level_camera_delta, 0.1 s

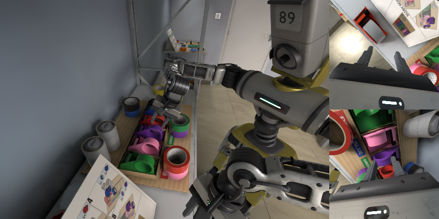R -25 430 487, -37 92 11, -90 -39 20, 40. L 78 436 117, -34 93 -17, -44 0 90, 61. Base. Camera 605, 0 59 80, 100 -1 0

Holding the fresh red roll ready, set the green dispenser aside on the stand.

R528500488489515497500 L500500500 B500500500
